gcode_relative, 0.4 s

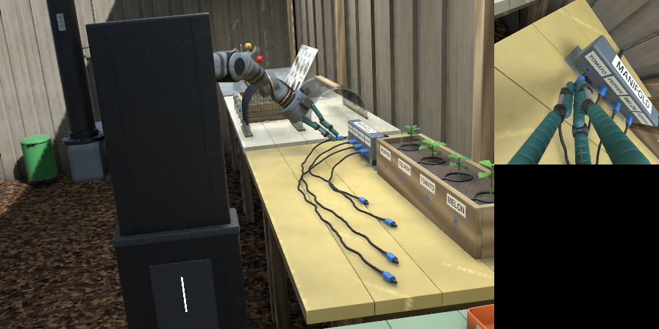R 622 -512 62, 1 -72 -69, 1 -69 72, 9. Base. Camera -1218 -91 526, 96 -6 -28, -9 -99 -9

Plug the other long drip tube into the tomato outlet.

G91 G1 X-0.6 Y-16.1 Z0.6 A0.3 B-0.1 C0.0 S0.0
